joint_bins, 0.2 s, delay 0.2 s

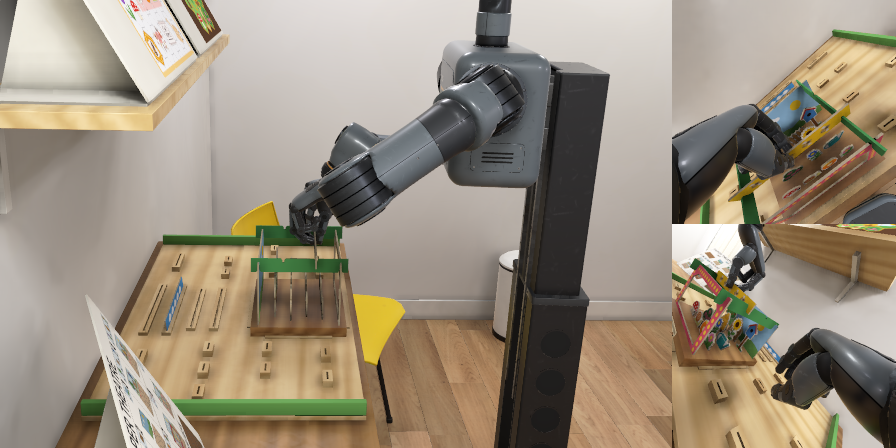R joints -35 37 8 128 94 -43 -63, 399 -254 122, 38 37 -85, 61 59 53, 16, tips 17 29 124, 25 62 125, 6 62 125, -12 33 67. L joints 53 46 -85 138 24 -93 103, 381 7 173, -12 -2 -99, -99 0 12, 0, tips 17 -37 124, 24 -52 123, 6 -50 120, -12 -33 68. Torso joints 811. Base. Camera 301 1515 704, 2 -95 -31, -100 -3 3

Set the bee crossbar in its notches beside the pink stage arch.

128 128 128 128 128 128 128 44 128 128 128 128 128 128 128 128 128 128 128 128 128 128 128 128 128 128 128 37 128 142 132 129 122 130 128 119 132 128 128 128 128 128 128 128
